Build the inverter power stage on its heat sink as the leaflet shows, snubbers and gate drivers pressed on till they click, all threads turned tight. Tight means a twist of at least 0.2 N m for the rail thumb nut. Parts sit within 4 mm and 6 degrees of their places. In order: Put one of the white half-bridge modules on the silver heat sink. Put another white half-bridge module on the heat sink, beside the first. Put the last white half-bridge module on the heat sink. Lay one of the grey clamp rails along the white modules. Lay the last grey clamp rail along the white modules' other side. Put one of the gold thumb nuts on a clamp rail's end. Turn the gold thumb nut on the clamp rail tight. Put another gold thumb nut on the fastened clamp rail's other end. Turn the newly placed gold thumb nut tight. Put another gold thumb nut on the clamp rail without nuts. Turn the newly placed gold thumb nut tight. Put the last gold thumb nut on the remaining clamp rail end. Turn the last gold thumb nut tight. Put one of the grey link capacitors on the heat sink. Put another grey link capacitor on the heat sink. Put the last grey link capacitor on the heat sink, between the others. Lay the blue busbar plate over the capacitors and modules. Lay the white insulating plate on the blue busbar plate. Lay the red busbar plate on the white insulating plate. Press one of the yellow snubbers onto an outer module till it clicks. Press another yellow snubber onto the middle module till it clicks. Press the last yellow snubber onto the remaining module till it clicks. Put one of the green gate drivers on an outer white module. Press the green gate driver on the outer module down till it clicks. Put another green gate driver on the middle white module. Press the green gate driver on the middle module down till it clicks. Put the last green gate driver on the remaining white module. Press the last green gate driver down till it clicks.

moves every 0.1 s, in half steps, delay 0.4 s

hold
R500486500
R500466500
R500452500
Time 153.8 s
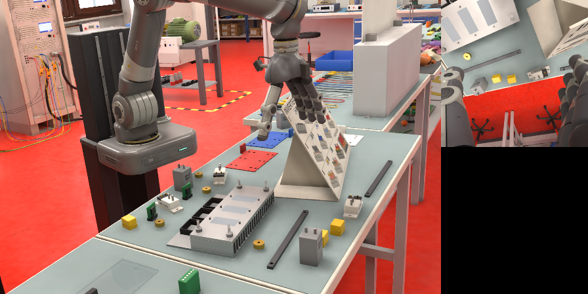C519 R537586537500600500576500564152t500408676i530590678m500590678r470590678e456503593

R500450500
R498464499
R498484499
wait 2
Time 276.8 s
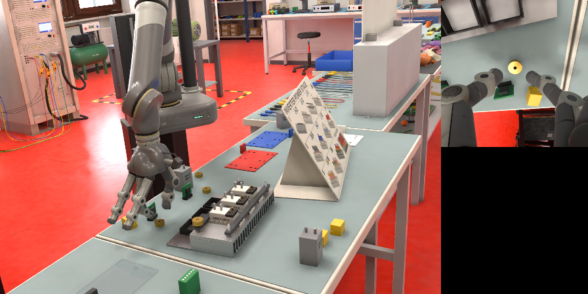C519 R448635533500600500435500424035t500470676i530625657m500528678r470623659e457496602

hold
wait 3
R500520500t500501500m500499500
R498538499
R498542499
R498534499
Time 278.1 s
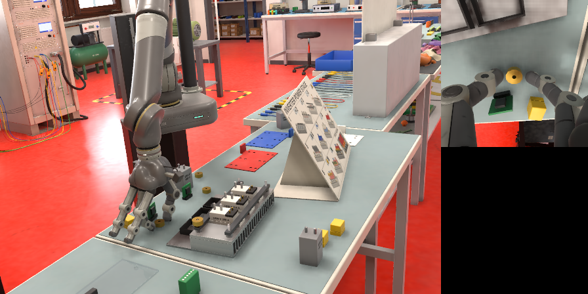C519 R448644533500600500435500424034t500470676i530625657m500527678r470623659e457500597

Rt500505500m500495500
hold
Rt500505500m500495500
Rt500502500m500501500
Rt500505498i500499501m500492497r500501499
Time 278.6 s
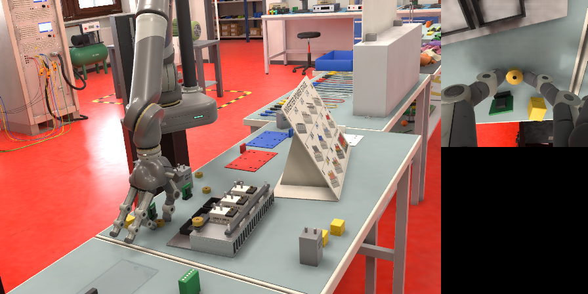C519 R448644533501600500435500424025t500474676i530625657m500522678r470622659e457500597

Rt500510496i500495504m500484494r500498502
Rt500514495i500491508m500478491r500494505
Rm500480492r500492507
Ri500492506r500492506
Ri500492506r500493505
Ri500492506r500494504
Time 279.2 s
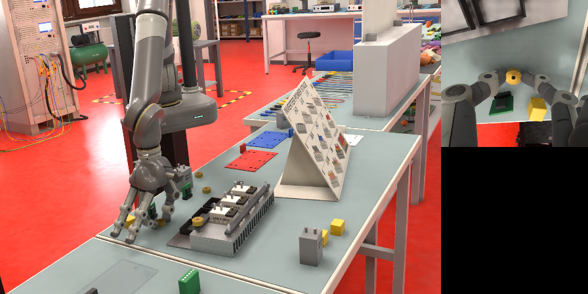C519 R449644533501600500435501424019t500476675i530620661m500519677r470619662e457500597

Ri500492505r500495504
R500492500i500497502r500496503
R503470502i500499501r500499501
R519446511499504502500t500514495i500498501r500501499
R545428523500510500500i500499500
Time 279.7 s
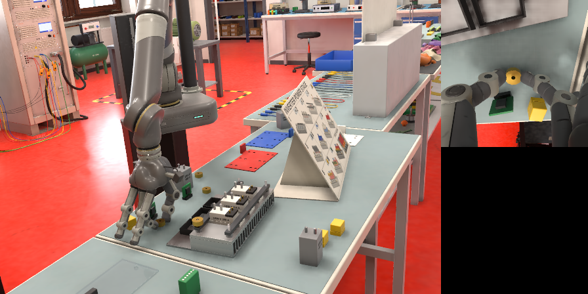C519 R449644533501600500435501424019t500476675i530608670m500518677r470608670e457500597

R568428531502516501500i500501499
R583440539502522501500
R595450542500524500500
R600458545501524498500
R600468548501524498500
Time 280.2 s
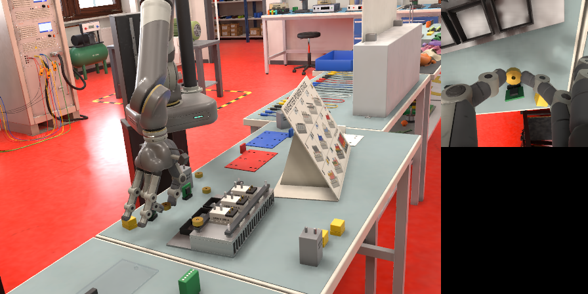C519 R457629537500600500430500429019t500476675i530601674m500519677r470604673e461492609

R601476546500524500500
R601486546500524500500
R597500546501524498500
R578516535501520498500
R549530521501512498500
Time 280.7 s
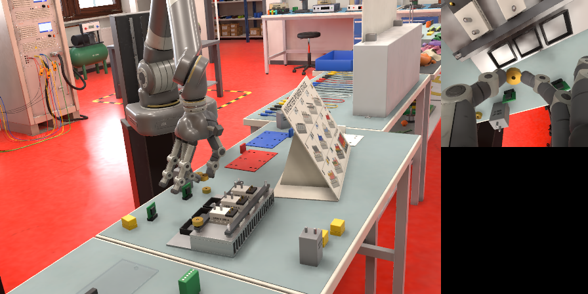C519 R485618550501600499415500447019t500476675i530602674m500519677r470604673e469486624

R522530510
R507514504
hold
hold
hold
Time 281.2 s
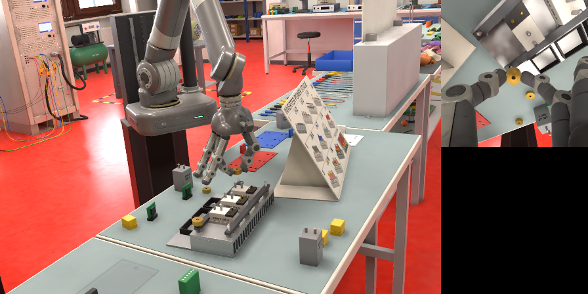C519 R503623558501600500408500461019t500476675i530602674m500519677r470604673e477487627

R500502500
R499506502
R499508502
R498508499
R498508499
R500508500
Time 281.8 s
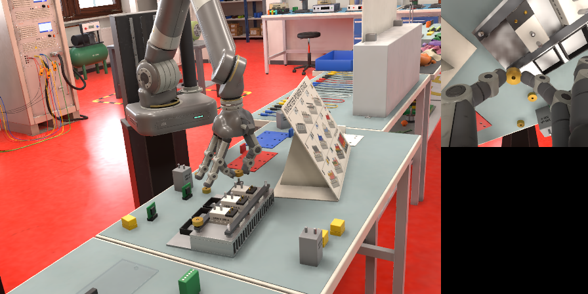C519 R503624558501600500408501461019t500476675i530602674m500519677r470604673e477488627

R500508500
R500508500
R500508500
R500508500
R500506500
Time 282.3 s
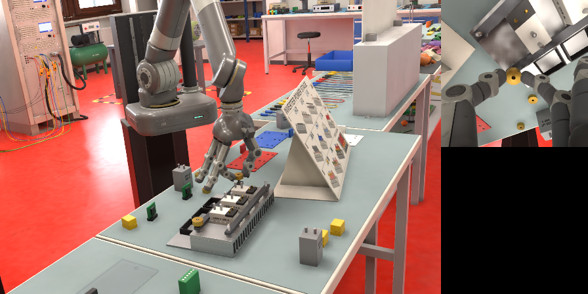C519 R503626558501600500408501460019t500476675i530602674m500519677r470604673e478488625

hold
hold
R500502500502548501500t500513496m500481493r500504497
R502502501502594501500
R502502501501610503500t500512496m500483493
R502502501500614500500
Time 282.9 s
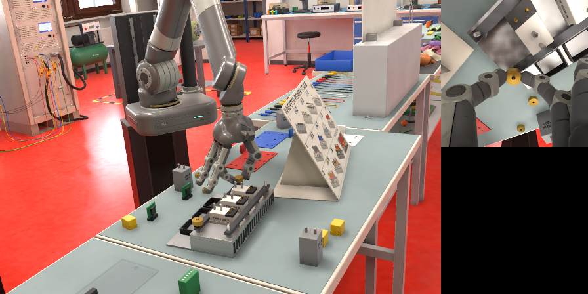C519 R503628559501600500408501461019t500476675i530602674m500519677r470604673e478489625

R503504499500614500500t500510497m500484494
R501502498500614500500
R501502498500614500500m500484494
R501502498500610500500t500508498m500487496r500506497
R501502498500568500500t500503499i500502499m500495498r500502499
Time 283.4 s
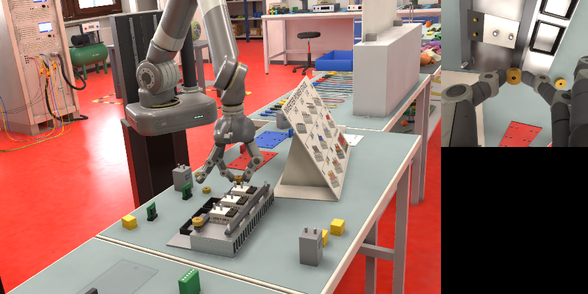C519 R503628559501600500412500547019t500477675i530602674m500519677r470602674e487492629

R501502498499516502500t500499500i500501500m500501500r500499500
R500504500500458500500t500498500m500501500
R500506500500410500500t500496500m500502500r500498501
R498506499500390500500t500496500i500499500m500503500r500497502
R500504500500388500500t500497500i500504498m500503500r500501500
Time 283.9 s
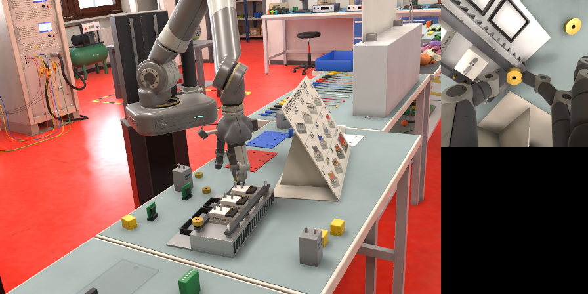C519 R503628559500600500477500597021t500477675i530602674m500521678r470604673e495495634

R502500501500388500500t500499500i500508495m500503500r500508495
R500498500500388500500t500502500i500522483m500497500r500524482
R498500499500388500500t500504500
R500500500501400498500i500513489m500496500
R500500500501478498500t500499500m500499500r500507494
